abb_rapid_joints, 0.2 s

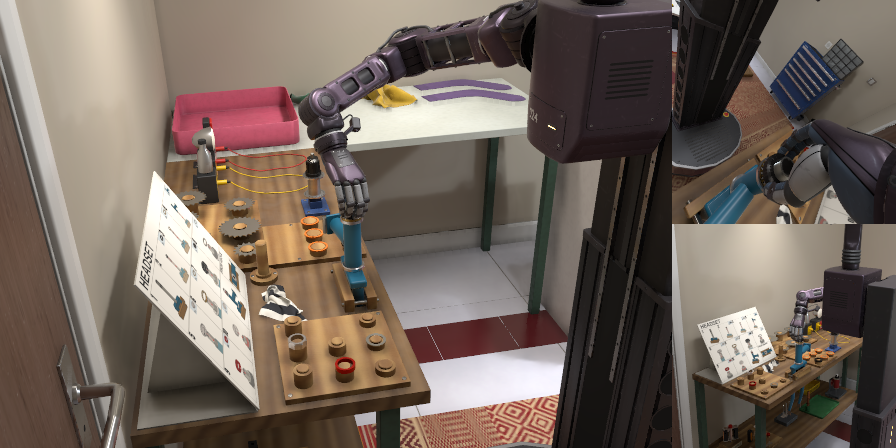R joints 56 65 -74 100 111 -71 -84, 384 -221 992, 0 0 -100, -33 94 0, 36, tips 13 15 104, 18 62 105, 3 64 105, -11 57 102, -23 59 92. Torso joints 800. Base. Camera 611 913 1557, -15 -88 -46, -98 19 -4
MoveAbsJ [55.9,64.7,-73.7,100.3,110.7,-71.0,-84.2], vmax, fine, tool0;
g_MoveTo 35.7;
Set_thumb [12.7,15.0,104.4];
Set_index [18.0,62.5,105.3];
Set_middle [3.3,64.1,105.4];
Set_ring [-10.8,57.5,102.1];
Set_little [-23.2,59.5,91.8];
Set_torso [800.4];
Set_base [0.0,0.0,0.0];

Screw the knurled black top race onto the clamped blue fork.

MoveAbsJ [55.2,64.4,-73.8,99.7,110.4,-70.4,-84.8], vmax, fine, tool0;
g_MoveTo 21.1;
Set_thumb [13.0,32.4,100.5];
Set_index [17.4,53.3,103.8];
Set_middle [3.6,57.1,103.5];
Set_ring [-10.7,57.1,102.1];
Set_little [-23.1,59.3,91.8];
Set_base [0.1,0.0,0.0];
